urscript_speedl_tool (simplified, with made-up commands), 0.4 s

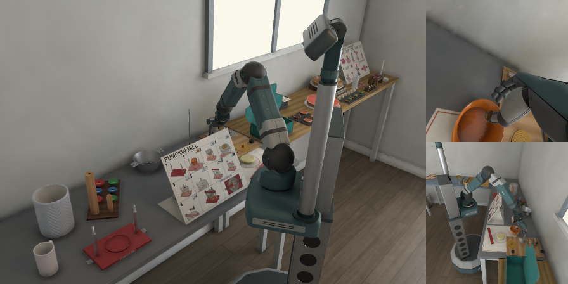R 33 986 1772, 8 98 -20, -37 22 90, 30, tips 15 24 124, 24 69 125, 7 69 125. Base. Camera 1039, 1 48 87, 100 -2 0

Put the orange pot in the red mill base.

speedl(in_tool([0.000, 0.007, 0.034, 0.00, 0.00, 0.00]), a=5)
rq_move(176)
set_thumb([0.000, 0.000, 0.000])
set_index([0.000, 0.000, 0.000])
set_middle([0.000, 0.000, 0.000])
set_base([0.000, 0.000, 0.000])
